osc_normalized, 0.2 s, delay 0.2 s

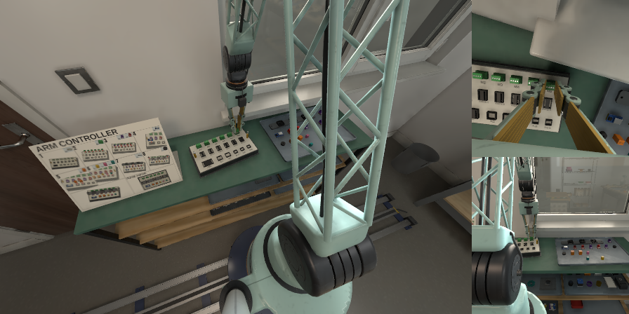R 631 -9 904, 0 0 -100, 15 -99 0, 21. Base. Camera 49 187 1495, 55 -18 -82, -31 -95 0

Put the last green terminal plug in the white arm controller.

[0.003, -0.007, -0.015, 0.000, 0.000, 0.000, 0.88, 0.000, 0.000, 0.000]
